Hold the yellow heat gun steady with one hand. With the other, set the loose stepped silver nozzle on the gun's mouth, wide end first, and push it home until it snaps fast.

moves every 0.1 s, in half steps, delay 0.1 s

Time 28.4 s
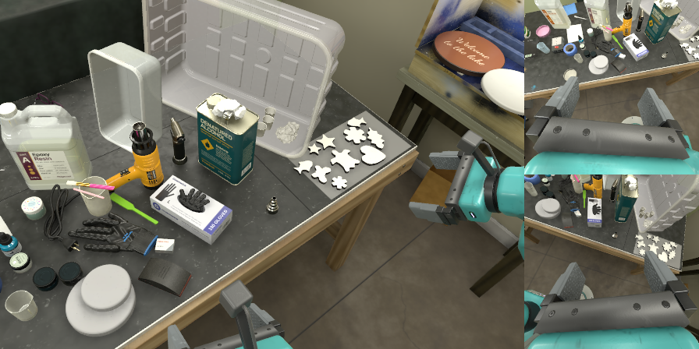C551 R586644366440561552544470585094 L497636296456557569590522539094

hold
R496508506 L494508510
R492518516 L486520524496498500500
R488530528502502498500 L478532542494498498500
R484540534 L470540554494498498500
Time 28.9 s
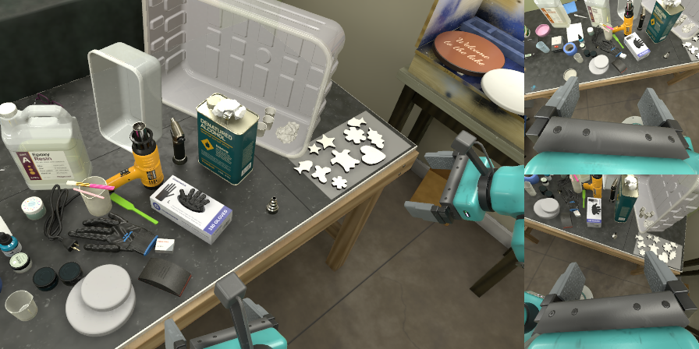C551 R584648370441561553544470585094 L495640301456559568589522539094

R478548542502502498500 L464550566492498498500
R476556548 L460558574492498498500
R476556550502500500500 L460560576494500496500
R474560550 L458560580496502496500
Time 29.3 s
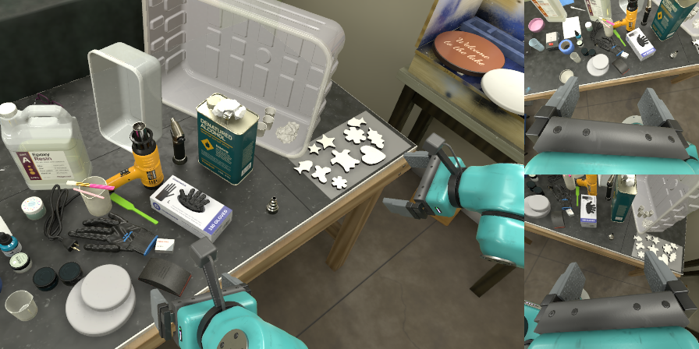C551 R579659379442561554544468584094 L486652317457564564590522539094

R474560548500498500500 L458560582498504494500
R474558548500496502500 L460560580500504494500
R474558548500496502500 L462560580500504494500
R474558548498496502500 L462560582502506494500
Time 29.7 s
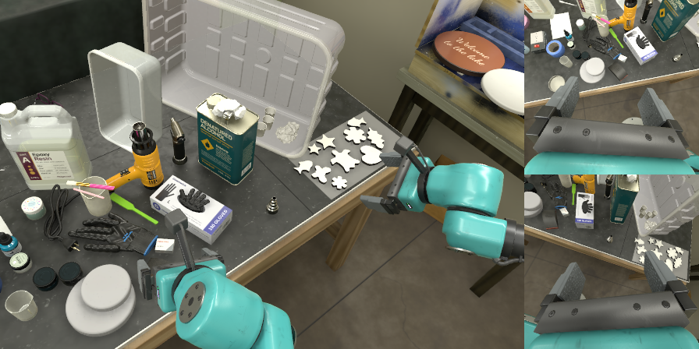C551 R573672390440561552543469585094 L477665335462566564592519536094

R474558546498494504500 L462560582504506494500
R472560546498494504500 L462558582504506494500
R472560546496494504500 L464558582506506494500
R472560546496492506500 L464558582508506494500
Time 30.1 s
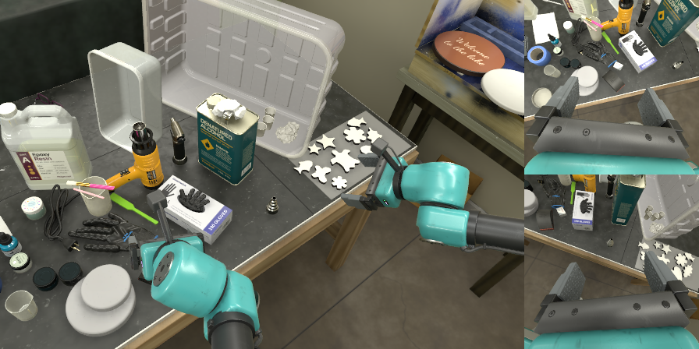C551 R567685400436560548539472587094 L468678353468566568594513532094

R472560546496492508500 L464558584508508494500
R472560544496492508500 L464558584510508494500
R472560542496492508500 L464558586512508494500
R472560542496492508468 L464556584512508494492
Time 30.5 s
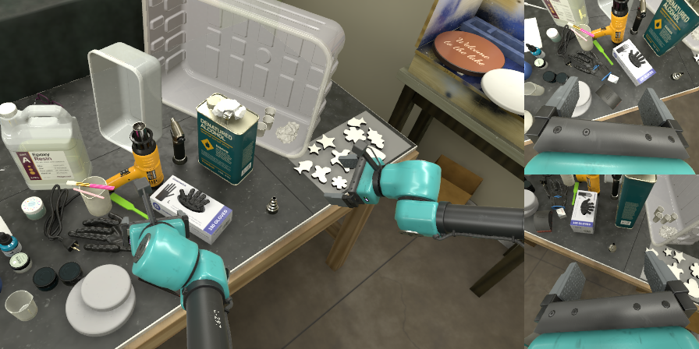C551 R561698409430558542535477591094 L461691371475562574596507527094

R470562544494490510500 L464556586514508494500
R470560540494490512500 L466554584514506496500
R470562540494490512500 L466556586514506496500
R470560540494490512500 L468554586516508496500
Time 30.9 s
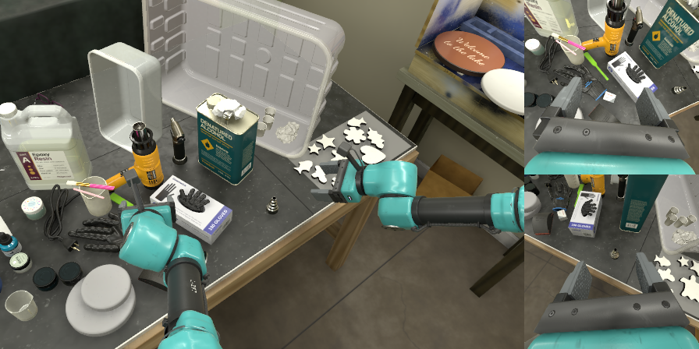C551 R554712419423554534530484594062 L453704390482556581598501522086

R470560536494490514500 L468552586518508496500
R468564536494490514500 L468554588520508498500
R468566534494488516500 L470556588522508498500
R470564530494488516500 L474552588522506498500
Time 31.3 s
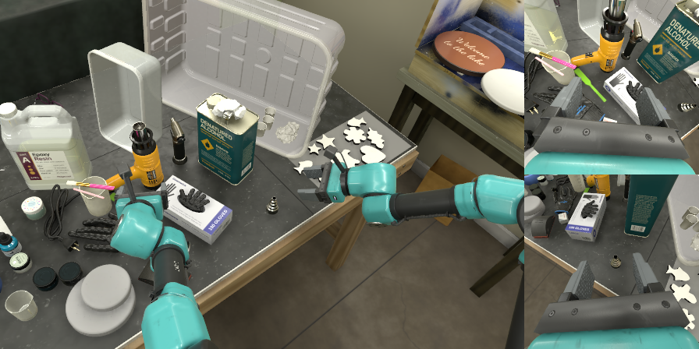C551 R547726426415546525523491597062 L446716409488544589599496515086

R470560524494490514500 L478550582520506500500
R472554520496490514500 L484542574520506502500
R476546514496492512500 L488536564518506502500
R482540510496492510500 L492528554516504500500
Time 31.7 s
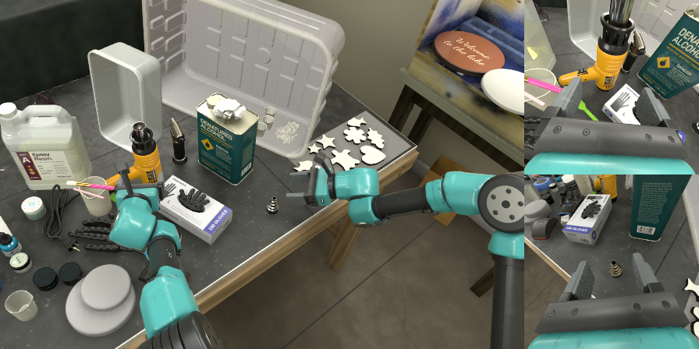C551 R541738431409538516517497599062 L442725425492531595599495510086

R484530506496494508500 L494522540512502500500
R490522502498496506500 L498516528508502502500
R494510500498498504500 L498508516506502502500
R498504502
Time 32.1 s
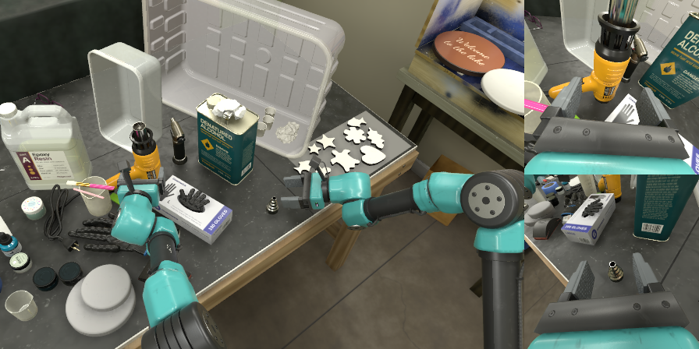C551 R539743432407534512513500599062 L441729432494525597600495508086

R500500500500500500500
L500500500
R500500500
R492510500 L498506510502500500500
R480522500 L496514522506500500500
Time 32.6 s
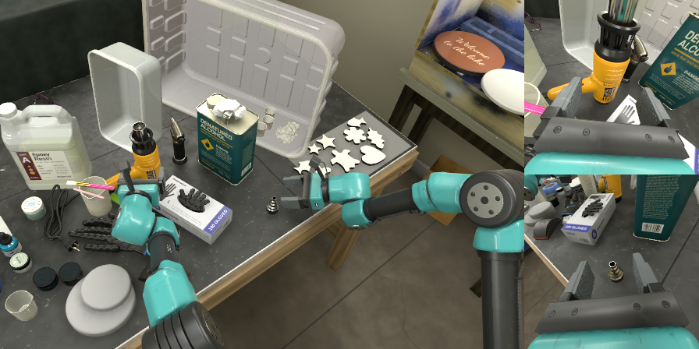C551 R538743432407534512513500599062 L441729432494524597600495507086

R470536502 L494522534508500500500
R468546502 L494518544510498500500
R472548500 L494514552510498500500
R480544500 L496510556510500502500
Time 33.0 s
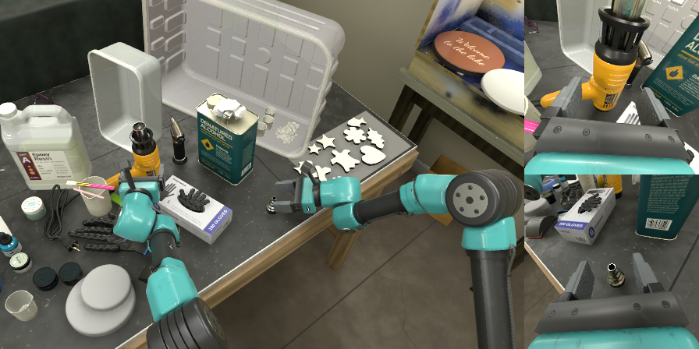C551 R532751432407534512513500599062 L440733440493518598600494508086

R490536500 L496506550510500502500
R496528500 L498504544510498500500
R500514500 L498500532508498500500
R500506500 L500500522
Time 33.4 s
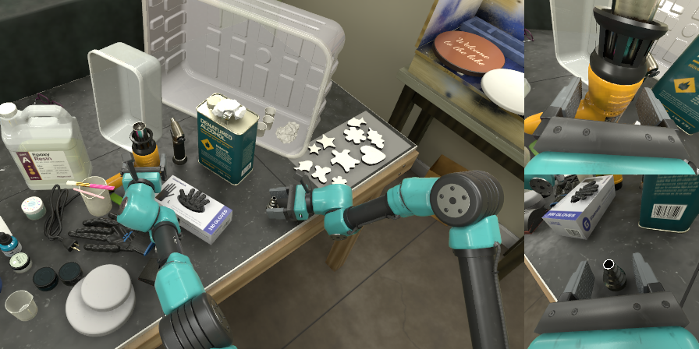C551 R530758432407534512513500599062 L439734451493511599600494508086

L500500514502500500500
L500500506502500500500
hold
R500500500500500500463 L500500500500500500471
